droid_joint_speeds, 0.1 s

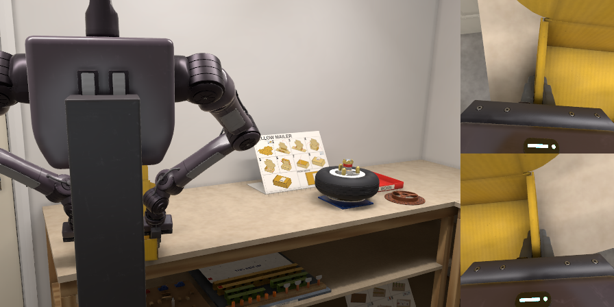R joints 51 35 -104 87 -23 -46 120, 463 -131 22, 44 -1 -90, -1 -100 1, 9. L joints 50 31 -103 85 -25 -47 120, 464 103 22, 44 0 -90, 0 -100 0, 9. Torso joints 946. Base. Camera -993 -24 664, 95 -24 -22, -24 -97 1

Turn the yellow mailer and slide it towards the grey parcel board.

[0.00, 0.00, 0.00, 0.00, 0.00, 0.00, 0.00, 0.94, 0.00, 0.00, 0.00, 0.00, 0.00, 0.00, 0.00, 0.93, 0.000, -0.033, 0.210, -0.08]
